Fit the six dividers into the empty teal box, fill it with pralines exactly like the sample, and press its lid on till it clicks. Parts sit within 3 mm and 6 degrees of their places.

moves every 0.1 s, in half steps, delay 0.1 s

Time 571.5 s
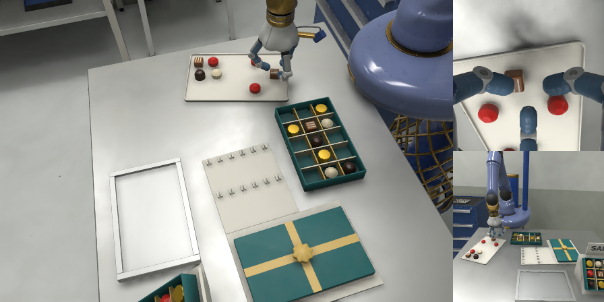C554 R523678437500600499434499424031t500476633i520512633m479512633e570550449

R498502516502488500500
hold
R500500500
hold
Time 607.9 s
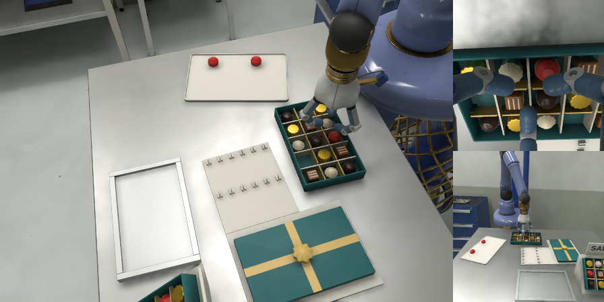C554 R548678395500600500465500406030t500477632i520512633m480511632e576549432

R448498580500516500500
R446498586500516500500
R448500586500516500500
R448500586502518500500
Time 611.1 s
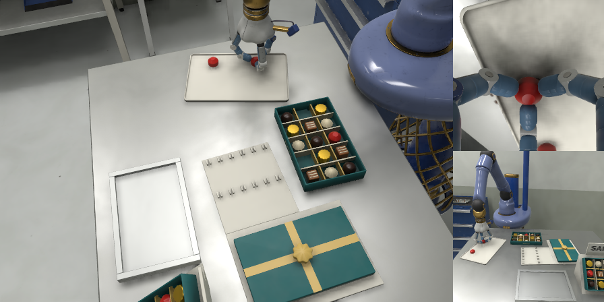C554 R511686452500600500428500431023t500480633i517509633m483509633e559557457

Rt500508495i488494492m512493492
R500498500m511494493
R500486500
R500474498
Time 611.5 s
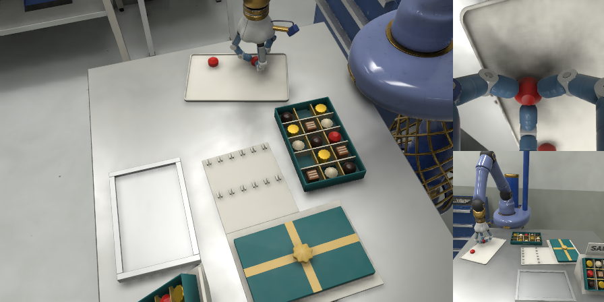C554 R511685452500600500428500431021t500481632i516509632m484509632e559557457

R506468492
R512466482
R522472462
R532484442
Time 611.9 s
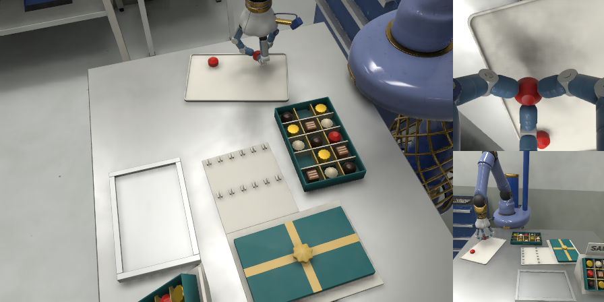C554 R513678449500600500428500431021t500481632i516509632m484509632e564554456

R540494426
R546498416
R548498414
R550500414
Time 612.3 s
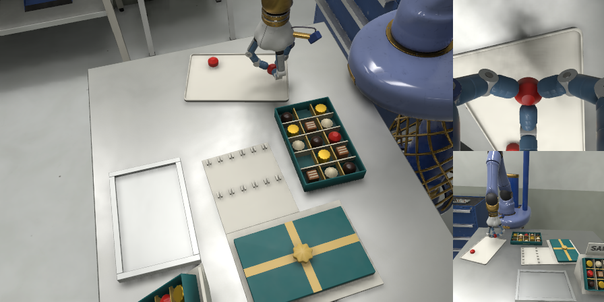C554 R522677433500600501428500431021t500481632i516509632m484509632e569550449

R548500414498502500500
R546500414
R542500424
R534500438
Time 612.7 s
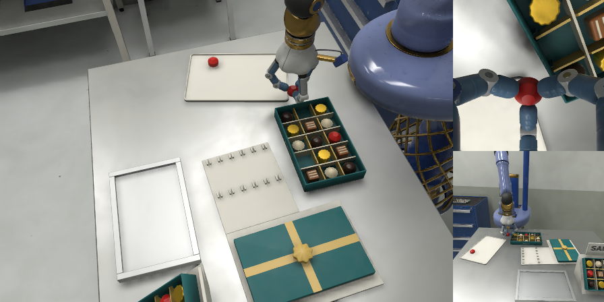C554 R532677415500600500427500431021t500481632i516509632m484509632e573549441

R524506456
R516512472t500507496m511493492
hold
R502502498
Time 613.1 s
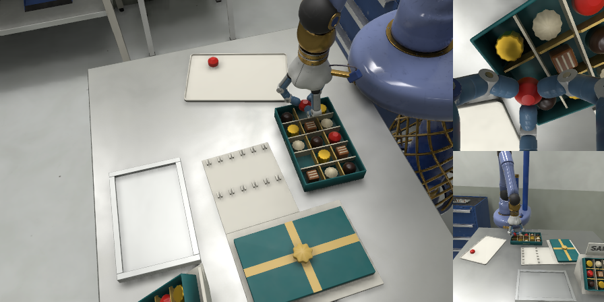C554 R537679406500600500427500431021t500481632i516509632m484509632e574549436

hold
R500500500
R500504500t500506497i492495494m508495494
R498514500t500502499i497498498m503498498
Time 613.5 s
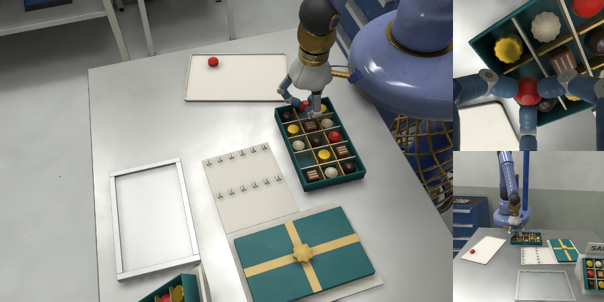C554 R537679406500600500427500431021t500481632i516509632m484509632e574549436

R498524500t500499500i501500500m499500500
R498520498t500498500i501501500m499501500
R500510498t500497500i503502500m497502500
Rt500496500i504503500m496503500
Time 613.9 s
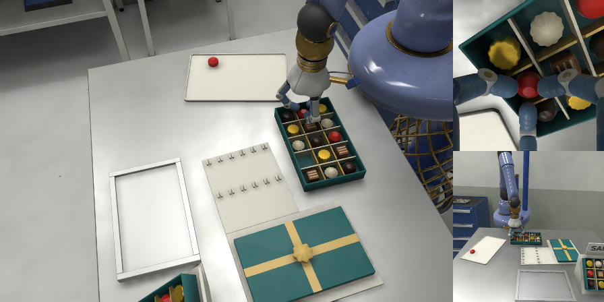C554 R537683406500600500427500431023t500480632i517509632m483509632e571551434

R500498500
R500490502
R498484502
R492482508500504500500
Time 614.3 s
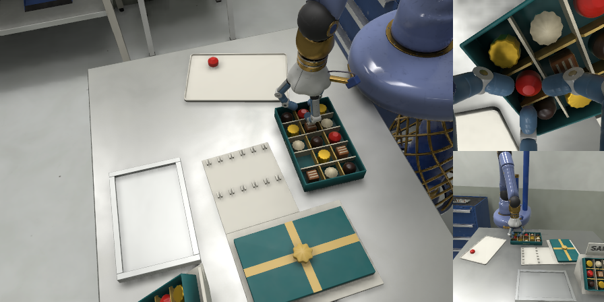C554 R537682406500600500427500431031t500476632i520511632m480512632e571551434

R480482518500508500500
R460486536500514500500
R444492552500518500500
R428496564500520500500
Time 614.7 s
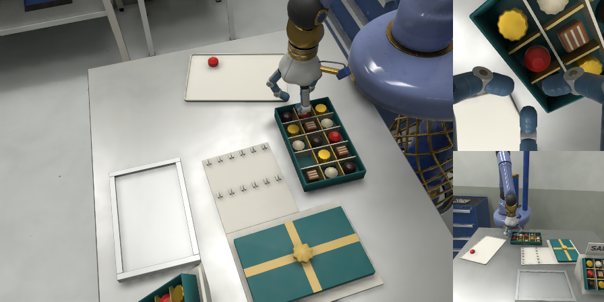C554 R531678411500600500422500437031t500476632i520512632m480512632e572550437

R422498570500520500500
R418500574500520500500
R418500576502518500500
R418500574502518502500
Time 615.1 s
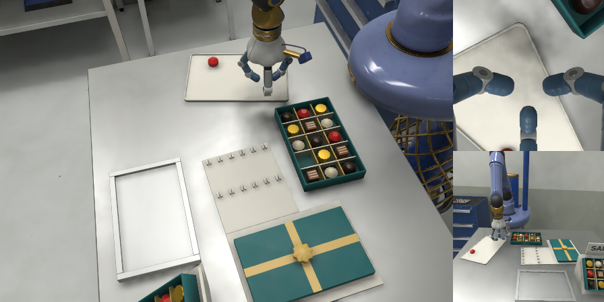C554 R513678426501600500414500449031t500476632i520512632m480512632e565553444

R416500574500520502500
R416500574500520502500
R420500572500520502500
R428498564502520502500
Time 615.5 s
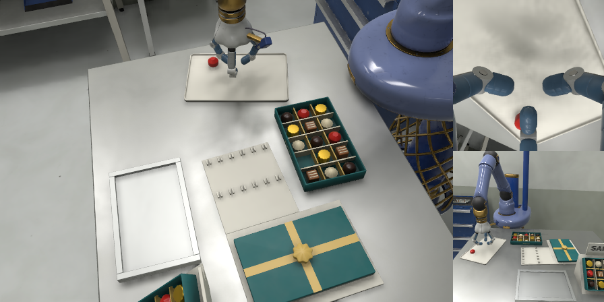C554 R495678442501600500407500462031t500476632i520512632m480512632e556559450

R440498554502518502500
R458502536500514502500
R474502524500510502500
R488500512500506502500
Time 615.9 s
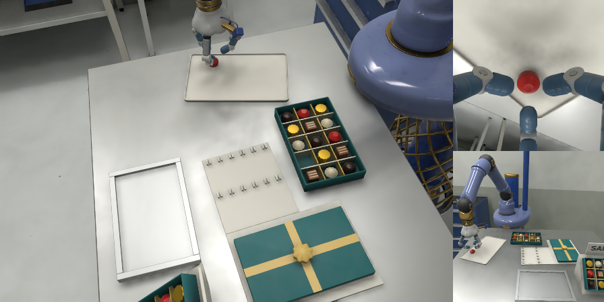C554 R484679453500600500403500474031t500476632i520512632m480512632e549566454

hold
hold
R500522498
R500540498
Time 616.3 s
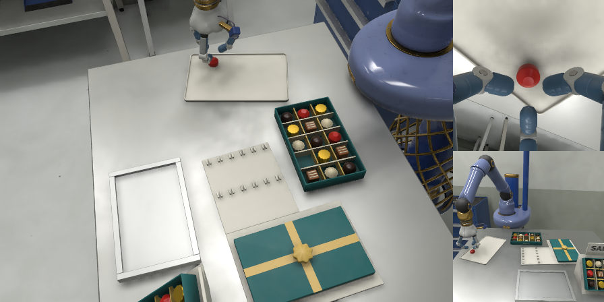C554 R483679454500600500403500476031t500476632i520512632m480512632e548567455

R500536500
R500520500
R500508500
hold
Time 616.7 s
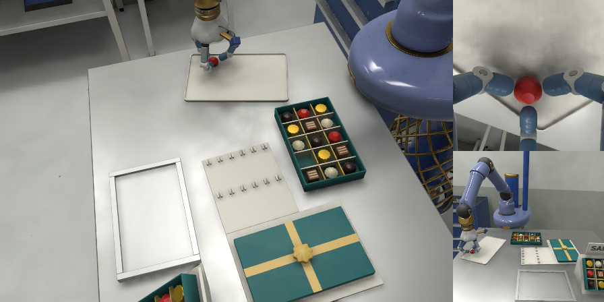C554 R483686453500600500403500476031t500476632i520512632m480512632e545570455

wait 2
Rt500506500i496498500m504498500
R500500500
Rm504498500
Rt500503500i496498500m504498500
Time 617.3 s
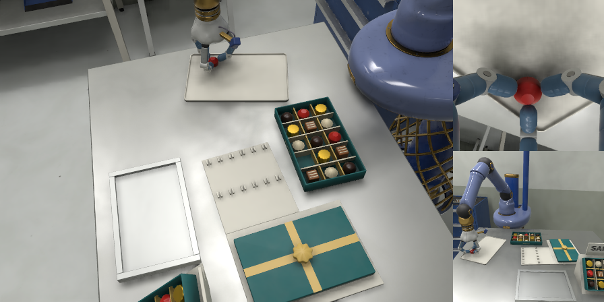C554 R483686453500600500403500476024t500481632i518510632m482510632e545570455

Rt500498500i496498500m499500500
Rt500501499i497498498m504498498
Rt500502498i497498497m505497497
Rt500503498i497498497m506497497
R500494500t500503499
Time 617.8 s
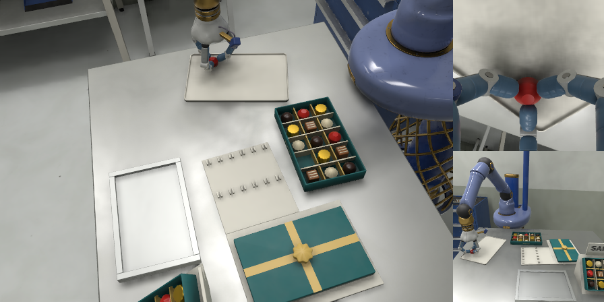C554 R483686453500600500403500476021t500481632i515509632m483510632e545570455

R500482500i496498498m505497497
R504470494t500504498i495497498m506496497
R510464486t500505497i494497497m506496496
R520470468m507495496
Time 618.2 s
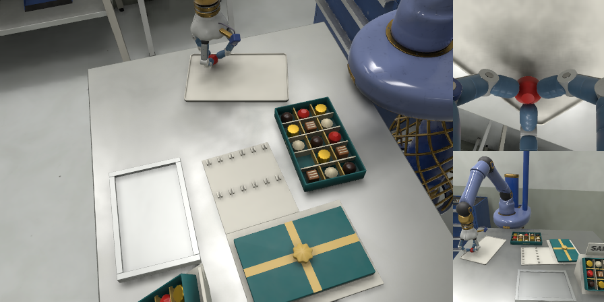C554 R483682453499600500403499476021t500481632i516509632m484509632e547568455

R534478448t500506497i493496496m508495495
R546488428
R554494414
R558498408t500506496i492496495m508494494
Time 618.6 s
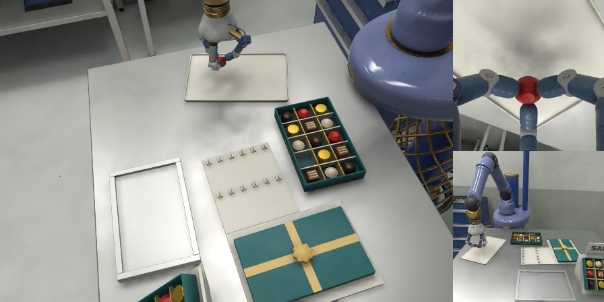C554 R490677442499600500403499476021t500482632i516509632m484509632e553562449

R560500406500502498500i493496495m507494495
R560500408i492496495m508494494
R558500406i493496496m508494495
R560500406i493495495
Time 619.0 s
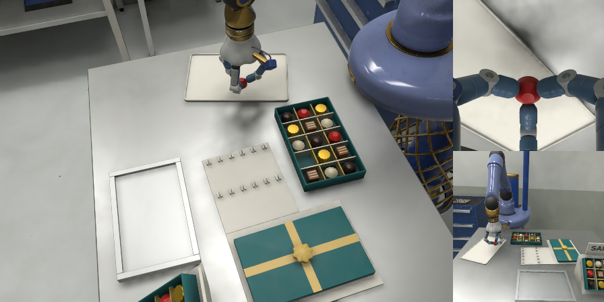C554 R503677422499600500403499477020t500481632i515509632m484509632e559557440

R558500408m508494494
R558500408
R558500408i493496495
R560498406
